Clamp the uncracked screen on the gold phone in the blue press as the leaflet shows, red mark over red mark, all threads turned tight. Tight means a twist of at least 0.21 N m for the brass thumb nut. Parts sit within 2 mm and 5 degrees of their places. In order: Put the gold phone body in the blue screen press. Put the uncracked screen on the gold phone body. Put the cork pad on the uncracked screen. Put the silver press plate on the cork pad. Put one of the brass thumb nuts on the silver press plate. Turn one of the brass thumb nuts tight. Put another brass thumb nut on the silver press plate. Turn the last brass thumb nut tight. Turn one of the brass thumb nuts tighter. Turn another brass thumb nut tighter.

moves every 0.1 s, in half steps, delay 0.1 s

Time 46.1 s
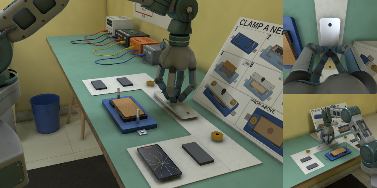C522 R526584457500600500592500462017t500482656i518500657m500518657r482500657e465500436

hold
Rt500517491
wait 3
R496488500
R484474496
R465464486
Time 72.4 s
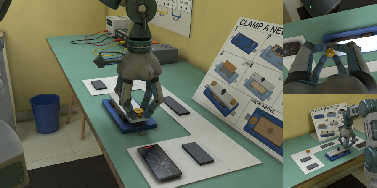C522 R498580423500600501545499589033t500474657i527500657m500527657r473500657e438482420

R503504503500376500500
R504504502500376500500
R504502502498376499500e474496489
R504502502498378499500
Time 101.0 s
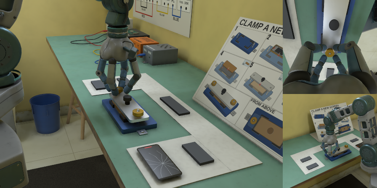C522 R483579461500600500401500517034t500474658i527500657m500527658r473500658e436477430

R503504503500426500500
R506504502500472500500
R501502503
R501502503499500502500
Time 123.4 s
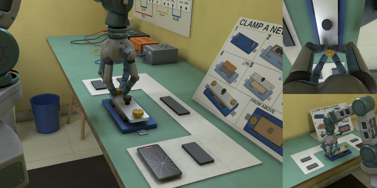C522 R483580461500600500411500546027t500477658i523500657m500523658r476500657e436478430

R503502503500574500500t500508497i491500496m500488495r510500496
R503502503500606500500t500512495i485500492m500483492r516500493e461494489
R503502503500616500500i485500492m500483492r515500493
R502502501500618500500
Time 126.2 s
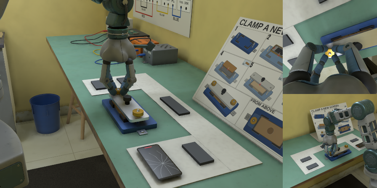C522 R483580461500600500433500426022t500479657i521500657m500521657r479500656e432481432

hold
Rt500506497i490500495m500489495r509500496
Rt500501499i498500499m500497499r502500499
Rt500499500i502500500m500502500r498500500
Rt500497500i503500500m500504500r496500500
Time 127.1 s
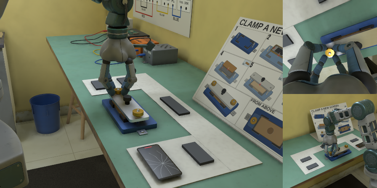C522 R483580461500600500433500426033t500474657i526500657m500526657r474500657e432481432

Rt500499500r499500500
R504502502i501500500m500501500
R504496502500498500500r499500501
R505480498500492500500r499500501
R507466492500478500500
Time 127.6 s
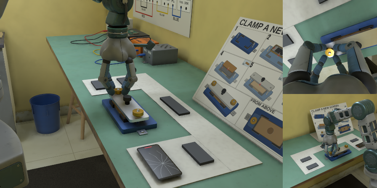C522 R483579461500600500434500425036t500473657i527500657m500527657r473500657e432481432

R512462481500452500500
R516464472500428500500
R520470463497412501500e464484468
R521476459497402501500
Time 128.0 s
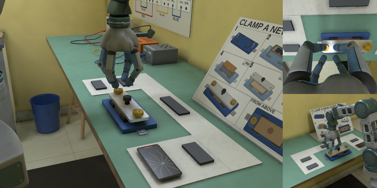C522 R485571456500600500467500405036t500473657i528500657m500528657r472500658e429479429

R519484458500398500500
R523490455500398500500
R523496455499398502500
R522498457497398501500
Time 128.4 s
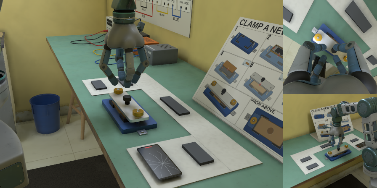C522 R489567446501600500539500408036t500473657i528500657m500528657r472500658e429477425

R522502457497398501500
R522504457500398500500
R521508459499398502500
R521510459500398500500
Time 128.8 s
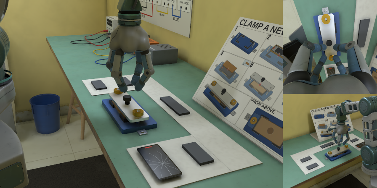C522 R492567437500600500591500458036t500473657i528500657m500528657r472500658e431476423

R519514460500398500500
R520516461498398499500
R520520463497398501500
R518526466497402501500e492500488
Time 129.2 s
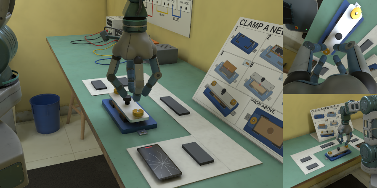C522 R496569428501600500595499530036t500473657i528500657m500528657r472500658e434476420

R515536474500416500500
R509540484500436500500
R507540494498464499500
R504536500
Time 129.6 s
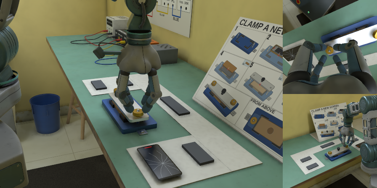C522 R498576423500600500566500575036t500473657i528500657m500528657r472500658e439478419

R501522503
hold
hold
R504502502500502500500t500502500i498500500m500498500r503500500
Rt500504500i496500500m500495500r506500500
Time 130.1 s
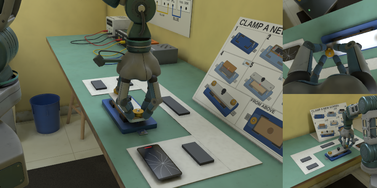C522 R498580423500600499564500577036t500473657i528500657m500528657r472500658e440478420

R504502502500502500500t500504500i496500500
R504502502500510500500t500504500i496500500m500495500r506500500
R504502502500550500500t500504500i496500500m500495500r506500500
R504504502502594501500t500505500i496500500m500495500r501500499
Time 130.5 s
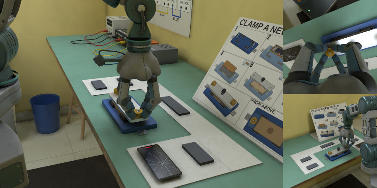C522 R498580423501600500567500574027t500477657i524500657m500523657r477500658e440478420

R501504503502616501500t500502499i497500499m500497499r505500498
R501504503500620500500t500506497i491500496m500490495r512500494
R504504502500622500500t500510494i485500492m500484491r518500491
R504504502500622500500t500511495i484500492m500482491r519500491
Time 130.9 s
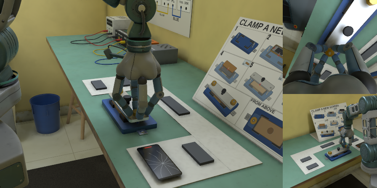C522 R498580423500600500600500509025t500478657i522500657m500522658r478500658e440478420

R502502501500622500500t500510495m500483491
R501502503500622500500
R503502503500622500500
R503502503501620498500
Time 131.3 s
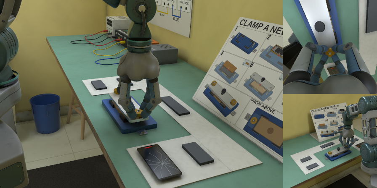C522 R498580423500600499570499429023t500479657i521500657m500521657r479500658e441478420

R504502502501620498500
R504502502501622498500
R504502502502622501500
R504502502500618500500
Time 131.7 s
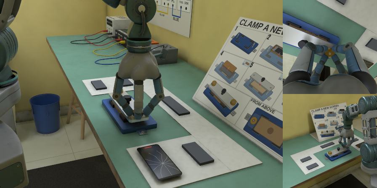C522 R498580423500600499491499400023t500479657i521500657m500521657r479500658e441479420

R504502502500600500500
R503502503501576498500
R504502502500544500500
R502502501500516500500t500508497i486500493m500485493r514500493
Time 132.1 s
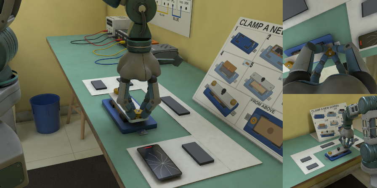C522 R498580423500600500428500430024t500479657i522500657m500522657r480500658e441479420

R504502502500504500500t500506497i487500494m500487494r512500494
Rt500508497i486500493m500486493r514500493
Rt500509496i484500492m500484492r516500492
R504502502500504500500t500515492i475500486m500475486r525500486
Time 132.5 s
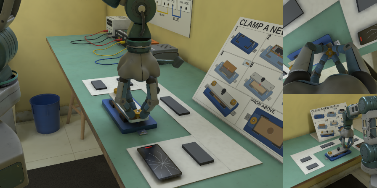C522 R498580423500600500423500436023t500479657i522500657m500521657r480500658e441479420

R504502502500514500500t500519490i469500481m500469481r531500481
R504502502500524500500t500519490
R504500502500528500500i469500481r531500480
R504500502500524500500
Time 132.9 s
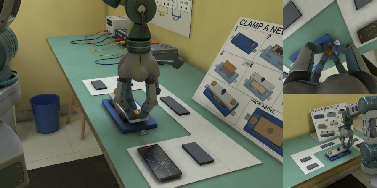C522 R498580423500600500418500443022t500480656i521500657m500520657r481500657e441479420

hold
hold
hold
hold
hold
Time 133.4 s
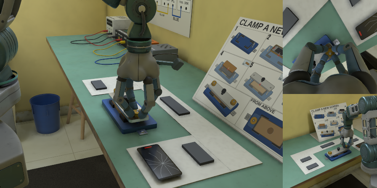C522 R498580423500600500413500451021t500480656i521500657m500520657r481500657e441479420

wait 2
R502498501500512500500
R502498501500522500500
R504500502500528500500
R504500502500530500500
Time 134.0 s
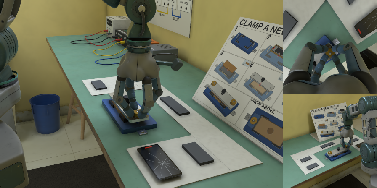C522 R498580423500600500409500459021t500480656i521500657m500520657r481500657e440478420

R504500502500520500500
R504500502500510500500
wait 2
Rt500509496i483500492m500483492r517500492
Rt500499500i501500500m500499500r501500500
Rt500498500i502500500m500502500r498500500
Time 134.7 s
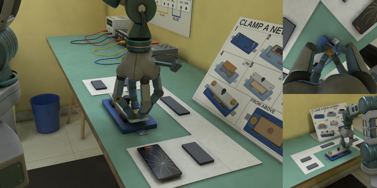C522 R498580423500600500406500467022t500479656i521500657m500521657r480500657e440478420

Rt500496500i504500500m500504500r496500500
Rt500493500i507500500m500508499r491500499
Rt500493501m500508499r490500499
Rm500505500r494500499
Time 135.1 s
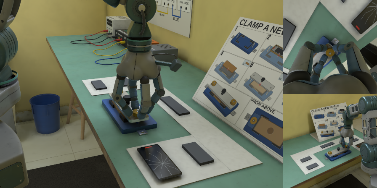C522 R498579423500600500405500469032t500474656i526500657m500526657r475500658e440478420

Rr498500500
hold
hold
hold
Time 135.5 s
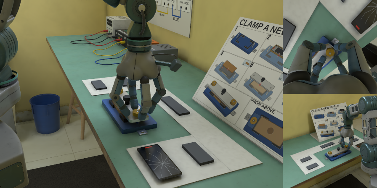C522 R498579423500600500405500469042t500470657i530500657m500531657r469500657e440478420

Re471496492
R502504501
hold
hold
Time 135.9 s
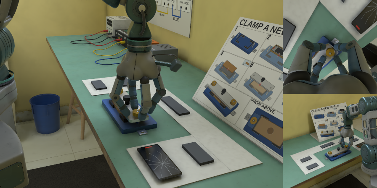C522 R498580423500600500405500469042t500470657i530500657m500531657r469500657e440479420

R504504502
hold
hold
hold
R502500501t500502500i498500500m500497500r503500500
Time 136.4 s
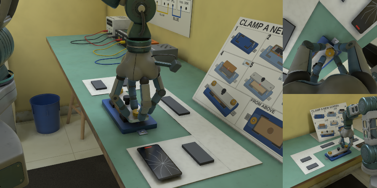C522 R498580423500600500405500469042t500470657i530500657m500531657r469500657e440479420

R501496503t500504499i494500498m500494498r507500498
R501484507500496500500t500502500i498500500m500498500r502500500
R498474514500492500500t500505498i492500497m500493497r507500497
R493468527500480500500t500499501i501500501m500501501r498500501
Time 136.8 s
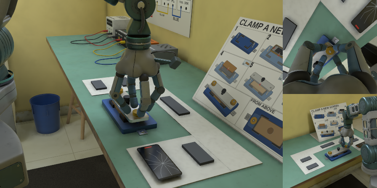C522 R498577424501600500405500467035t500473657i527500657m500527657r473500657e439479420

R488468540499470502500r498500501
R482476553499462502500
R481484557500458500500t500499500
R479492561500456500500
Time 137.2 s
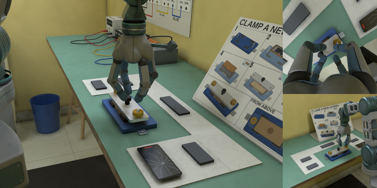C522 R494571433500600500415500447036t500472658i527500657m500527657r473500657e434477422

R479496561500456500500
R479500561499456502500
R480504559499454502500
R480508559500456500500
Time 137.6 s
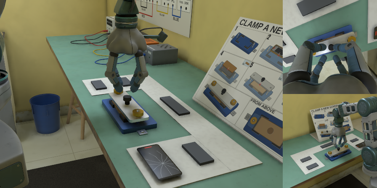C522 R489570445500600499437500423037t500472657i527500657m500528657r472500657e431477425

R481510557502456501500
R480514554502456501500
R483520551500458500500
R487526542500462500500
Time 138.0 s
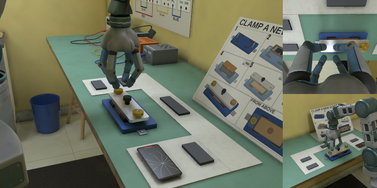C522 R484572456500600500464500407037t500472657i527500657m500528657r472500657e430478428

R492530529500468500500
R498536514502482501500
R501538507
R503526503500500500500
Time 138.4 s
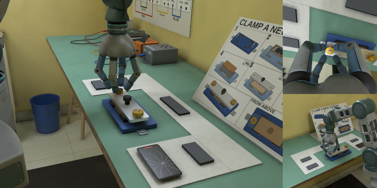C522 R483578461500600500482500402037t500472657i527500657m500528657r472500657e431480432

hold
hold
hold
hold
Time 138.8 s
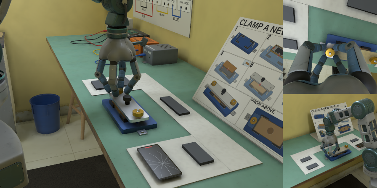C522 R482580461500600500482500402037t500472657i527500657m500528657r472500657e433480432

Rt500502500i498500500m500498500r502500500
R504502502500502500500t500505500i495500500m500495500r505500500
hold
R504502502500502500500t500505500i495500500m500495500r505500500
R501502503500502500500t500505500i499500500m500495500r505500500
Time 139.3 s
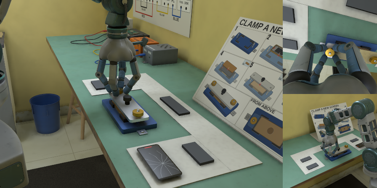C522 R483580461500600500481500402029t500476657i524500658m500524657r476500657e432480432

R501504503500504500500t500501499i498500499m500498499r501500499
R501504503500508500500t500508495i486500493m500487493r513500493
R504504502499514502500t500516491i473500486m500475486r524500487
R503502503499522502500t500521489i467500480m500469481r530500482
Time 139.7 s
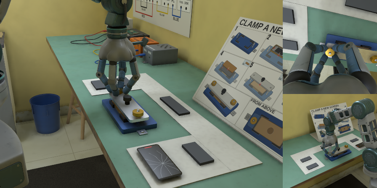C522 R482580461501600500478500402026t500477657i523500657m500522657r478500657e432480432

R503502503500526500500
hold
R504502502500506500500
hold
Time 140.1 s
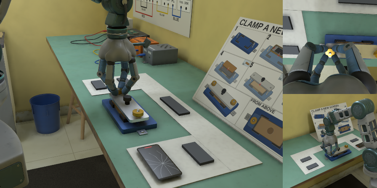C522 R482580461500600500465500406023t500478656i522500657m500520657r480500656e432480432

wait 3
R504500502
R506500502
hold
hold
R504500502500512500500
R504500502500522500500
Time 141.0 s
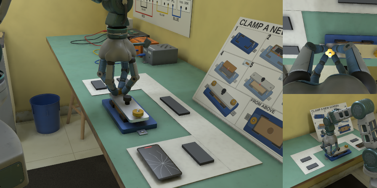C522 R482580461500600499464500407023t500478656i522500657m500520657r480500656e433481432

R506500502500526500500
R506500502500526500500
R504500502500518500500
hold
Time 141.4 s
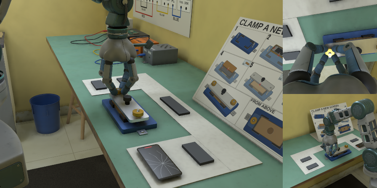C522 R483580461500600499448500415022t500479656i521500657m500520657r480500656e433481432

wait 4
Rm501471482
Rm501471482
Rm501471482
Ri470499481m501471482
Ri470499481m501471482
Rt500514493i476500487m501477487r522500488
R504498502500500500500t500505498i492500496m500492496r508500496
R504498502500498500500t500499500i501500500m500501500r499500500
Rt500497500i503500500m500503500r497500500
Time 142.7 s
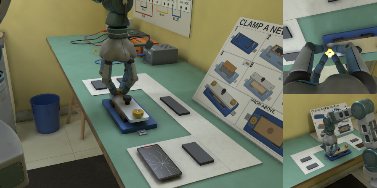C522 R483580461500600500447500415024t500478657i522500657m500521657r479500657e432481432

R501500503500492500500
R501502503500456500500
R501504503500418500500e470490483
R503504503499398502500
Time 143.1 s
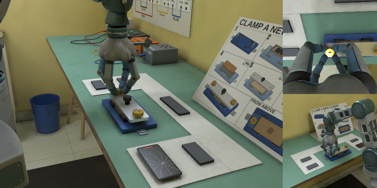C522 R483580461501600500466500406029t500476656i524500657m500524657r476500657e432480432

R503502503499394502500
R504502502500394500500t500501500
R504504502500396500500t500500501i501500500m500501500r499500500
R501502503500396500500t500499500
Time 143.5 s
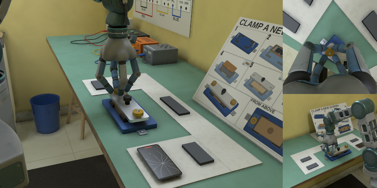C522 R483580461501600500540500408029t500476657i524500657m500524657r476500657e432480432

R503502503499394502500t500500499
R504502502499394502500t500500499
R504504502499394502500t500499500i501500500m500501500r499500500
R503504503500396500500t500498501
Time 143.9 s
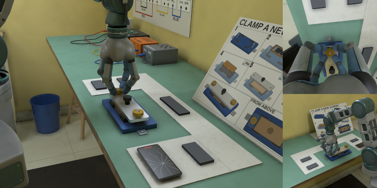C522 R483580461500600500592500462030t500476656i525500657m500525657r475500657e433479432

R503502503500402500500m500502500e469488481
R502502501500438500500t500499501m500501501r499500501
R502502501500476500500
hold
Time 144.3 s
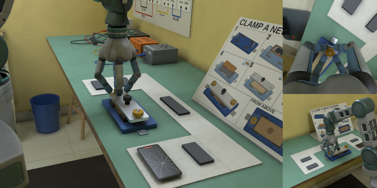C522 R482580461501600500599499517033t500474657i526500657m500526657r474500657e433479432

hold
hold
hold
R503504503
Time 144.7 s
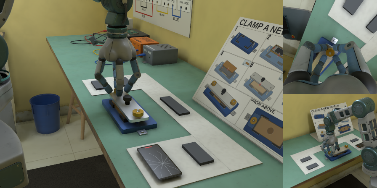C522 R483580461501600500599499517034t500474657i526500657m500526658r474500658e433479431

hold
R503504503
R503504503
hold
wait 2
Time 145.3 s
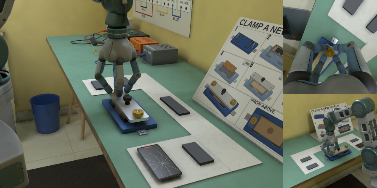C522 R483580461501600500599499517034t500474657i526500657m500526658r474500658e433479432

Rt500502500i499500501m500497500r503500500
Rt500505500i496500501m500494500r505500500
R504502502499502502500r506500500
R504502502499510502500t500505500i494500500m500494500r506500500
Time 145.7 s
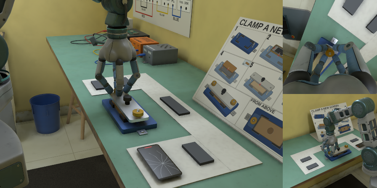C522 R483580461501600500599499517027t500477657i524500658m500523658r477500658e433479432

R503502503500548500500t500505500i494500499m500499499r501500499
R501504503500588500500t500502499i496500498m500495498r504500498
R503504503500610500500t500506496i490500495m500488494r511500494
R504502502500616500500t500509495i485500492m500480491r519500491
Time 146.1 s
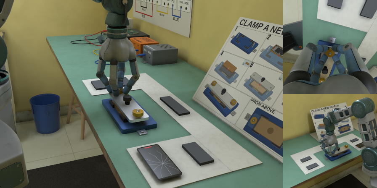C522 R482580461500600500597500474026t500479658i522500658m500523659r477500658e433480432

R504502502500616500500t500511495i483500492m500479490r520500491
R504502502500616500500t500510495i483500492
R502502501500616500500
R502502501500612500500m500481491
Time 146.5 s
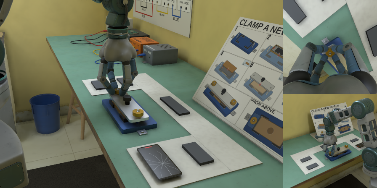C522 R483580461500600500546500411023t500480657i521500658m500522658r479500658e433480432

R502502501500596500500
R502500501500574500500
R502500501500544500500
hold
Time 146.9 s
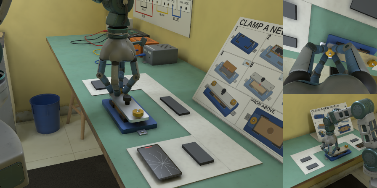C522 R483580461500600500486500401023t500479657i521500658m500522658r479500658e433480432

hold
hold
R502502501500510500500
R502502501500520500500t500515492i475501486m499472484r527501485
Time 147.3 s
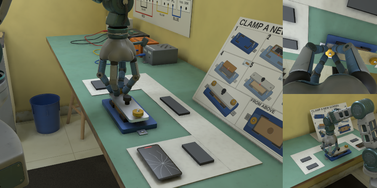C522 R483580461500600500482500402024t500479657i521500658m500522658r478500658e433481432

R502502501500528500500t500520489i469501480m499466478r533501479
R502502501500528500500i468501480m499465478r534501479
R500502500500520500500i468501480m499465478r534501479
Ri468501480m499465478r534501478
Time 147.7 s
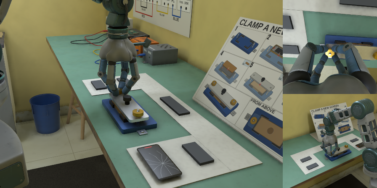C522 R483580461500600500466500406023t500480657i521500657m500522658r479500658e433481432

hold
hold
R499500502500510500500
R500500500500520500500
